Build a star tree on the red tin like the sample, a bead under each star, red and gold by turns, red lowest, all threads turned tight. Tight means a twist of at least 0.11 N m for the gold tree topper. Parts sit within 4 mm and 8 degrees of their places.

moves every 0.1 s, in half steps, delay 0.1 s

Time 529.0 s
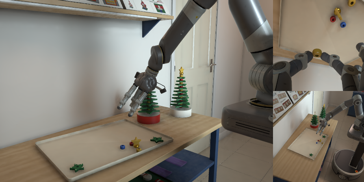C511 R497571526458588521455500411017t500474676i530596676m500515678r470602674e583444465

R519442585500514500500t500509497m500487495r500501499e507496503
R519444585500514500500t500508497m500488495r500500499
R520444587500514500500t500507498i500499500m500490496r500501499
R520444587500514500500t500506498m500491497r500497501
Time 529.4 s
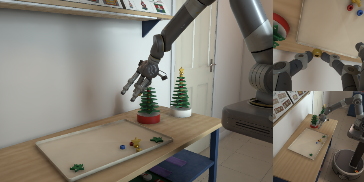C511 R502558545460588525446500416017t500474676i530595676m500515678r470602673e585443466

R520444587501514498500t500504499i500501499m500494498
R520446587503514499500i500505498r500498501
R520448587502512501500i500506498e482510518
R522450593500512500500i500505498r500501499
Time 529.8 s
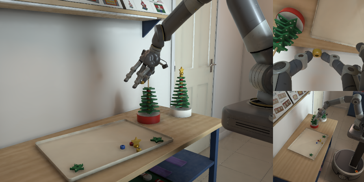C511 R507546564464588529438500422018t500474676i530597675m500515678r470600674e584444470

R522454593500512500500
R521460594500510500500i500502499m500494498r500501499
R522470593502508501500
R522482593502506501500
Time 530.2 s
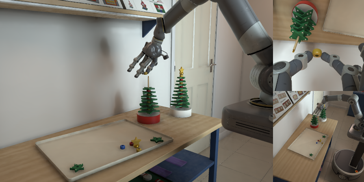C511 R512536585466589532432500427018t500474676i530601673m500515678r470601673e579447477

R519494580502506501500t500506498m500492497
R516504568t500505499m500494498e478524541
R512510545
R506516525t500505498m500493497
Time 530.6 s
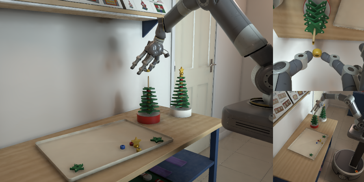C511 R516535602467588533429500429018t500474676i530602673m500515678r470601673e574453488

R504512511i500499500m500494498r500499501
Rr500500501
Ri500501500r500501500
Rt500504499
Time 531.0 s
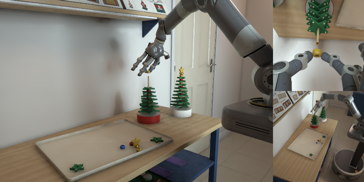C511 R516537604467588534429500429018t500474676i530601673m500516678r470602673e573454491

hold
R501504498
R503510499i500501499
R503514499
R502514501
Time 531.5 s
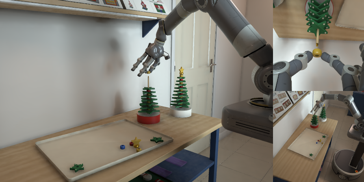C511 R517538604467588534429500429018t500474676i530602673m500516678r470602673e573454490

R500514500
R500514500
R500516500
R500516500
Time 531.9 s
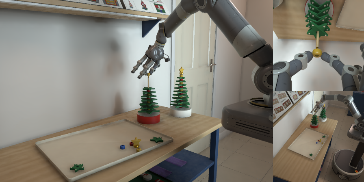C511 R517542604467588534429501429018t500474676i530603672m500516678r470602673e573454491

R500516500
R500516500
R502528501
R502544501e488512507
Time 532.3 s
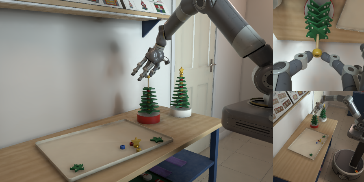C511 R517545604467588534429500429018t500474676i530603672m500516678r470602673e572455492

R500552500
R499552497
R501542498
R502530501t500505498i500499500m500493497
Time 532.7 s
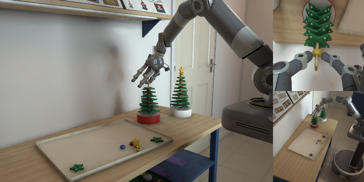C511 R516556604467588534429500429018t500474676i530604672m500516678r470602673e570458494

R500516500t500505499
Rm500494498
hold
hold
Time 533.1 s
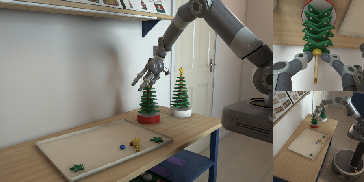C511 R517560604467588534429501429018t500474676i530602672m500515678r470602673e569459495

R500500500t500504499m500495498
Rt500501499m500498499
Rt500499500m500501500
Rt500498500m500502500
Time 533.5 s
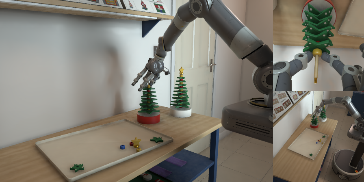C511 R517560604467588534429501429019t500474676i530602672m500516678r470602673e569459495

Rt500497500m500503500
Rt500495500m500504500
Rt500489500i500510494m500514500r500510494
Rt500492500i500516490m500514500r500515490
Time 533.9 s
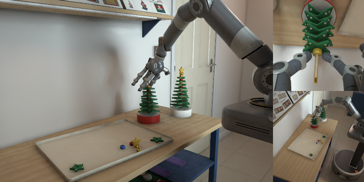C511 R517560604467588534429501429025t500471676i530602672m500519678r470602673e569459495

Rt500497500i500517489r500515490
Ri500511492r500512490
R504490495i500506495r500508493
R512472488i500503497r500505495
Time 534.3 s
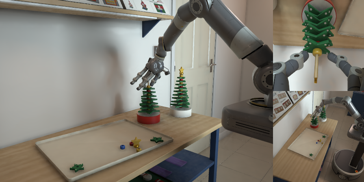C511 R517560604467588534429500429045t500464676i530621660m500533678r470619662e569459495

R530464470498502499500i500505496r500503497
R549470448498506499500e534460452
R550490428498508499500i500503497r500501499e537458440
R540512413497508496500e536464439
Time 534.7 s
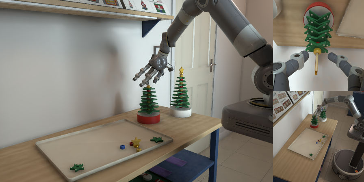C511 R523554597468588534428500431045t500465676i530624658m500533678r470624657e575452488

R525530406497508496500e526472441
R511540403497510496500
R502546403495512496500
R498548406495512496500
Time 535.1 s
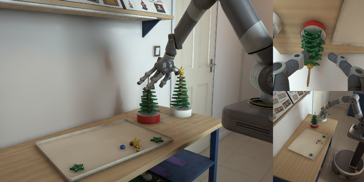C511 R529559577471589535423500436045t500465676i530625657m500533678r470624657e581445475

R496548407495512496500
R494550406495514496500
R491552407497514496500e477512442
R490552411496512498500e475516441
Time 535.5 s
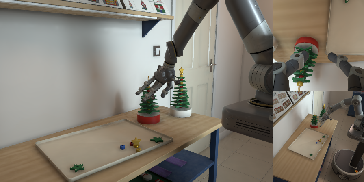C511 R528570556477591535417500444045t500465676i530625657m500533678r470624657e580445464

R491554412496510498500
R490556413496510498500
R491560416496510498500
R492564419496508498500
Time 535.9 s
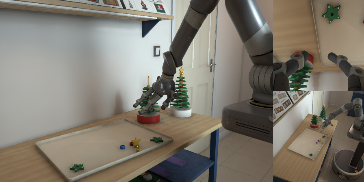C511 R526582536481592535413500451045t500465676i530625657m500533678r470624657e575449452

R494564433496506498500
R495562451
R498554472498502499500
R500544487
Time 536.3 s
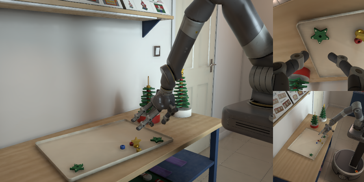C511 R524596522484593534410500456045t500465676i530625657m500533678r470624657e568454447

R500528496
hold
hold
hold
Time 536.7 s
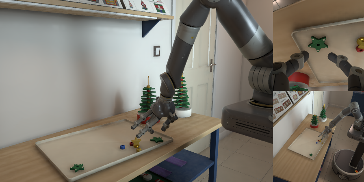C511 R524603520484593534410500457045t500465676i530625657m500533678r470624657e564456451

R500502500t500501500m500499500
R503516499t500505500m500494500
R504530497
R504536497t500505500m500494500
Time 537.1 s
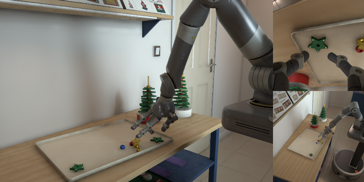C511 R524604520484593534410500456042t500466676i530625657m500532678r470624657e564456453

R503532499t500505500m500494500
R503522499t500505500m500494500
R500514500t500505500m500494500
R500508500t500505500m500494500
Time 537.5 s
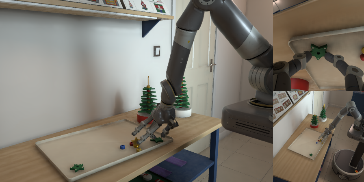C511 R525611520484593534410500457028t500472676i530625657m500524678r470624657e561458461

R500504500t500505500m500494500
Rt500505500m500494500
Rt500505500m500494500
Rt500505500m500499499
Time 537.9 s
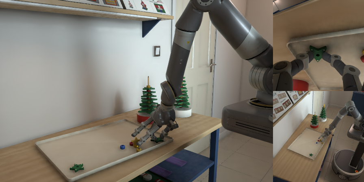C511 R525612519484593534410500456016t500478676i530625657m500518679r470624657e561458463

Rt500501500m500498499
Rt500507497i500497503m500487495r500499502
Rt500513494i500493506m500477490r500496504
Rt500519491i500493506m500469485r500493506
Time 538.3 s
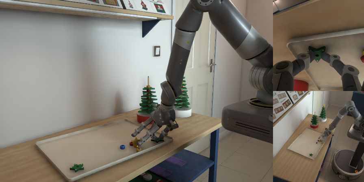C511 R525612519484593534410500456013t500480676i530624658m500516678r470624657e561458463

Ri500492506r500493506
R500498500i500492506r500492506
R500484500i500492506r500492506
R501466503i500492505r500492506
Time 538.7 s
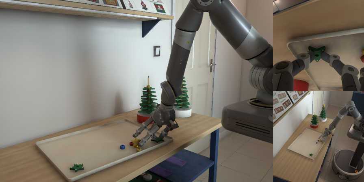C511 R525612520484593534410500457013t500480676i530613666m500516679r470615665e561458463

R500444509i500492505r500492505
R499426520i500492505r500492505
R497416534500496500500i500492505r500493504
R495414547500494500500i500494503r500493504
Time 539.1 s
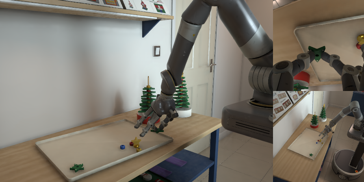C511 R525598522483593533410500456013t500480676i530604672m500516679r470605671e566454452

R495416557501494498500e530482488
R495418562503492499500e526484497
R494418564503490499500i500497501r500497501
R495420566500490500500
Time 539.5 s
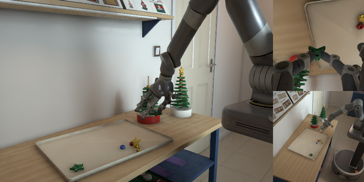C511 R524579535481593533413500450013t500480676i530599675m500516679r470600674e575449450

R497422567500490500500i500497501r500497501
R496422569500488500500i500498501r500497501
R494424568500488500500e515490529
R493424570501488498500
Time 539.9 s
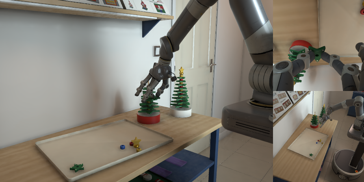C511 R523562550478593530418500442013t500480676i530595676m500516679r470596676e581445457

R493426570503488499500
R496428573502488501500
R497432576500488500500
R493434579500488500500e484510543
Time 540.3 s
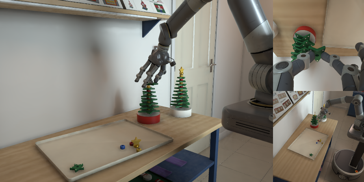C511 R522545565476593529424500435013t500480676i530595676m500516679r470595676e583444465

R492440582500488500500e476516546
R493446585499490502500e472522553
R494464590501492503500
R493482588502494501500
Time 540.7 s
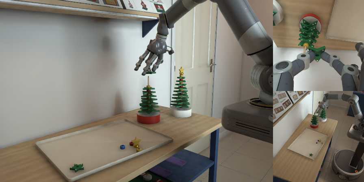C511 R520533584474593526430500429013t500480676i530595676m500516679r470595676e578447476

R494496577502496501500
R495504562
R498512541501498503500
R498516523
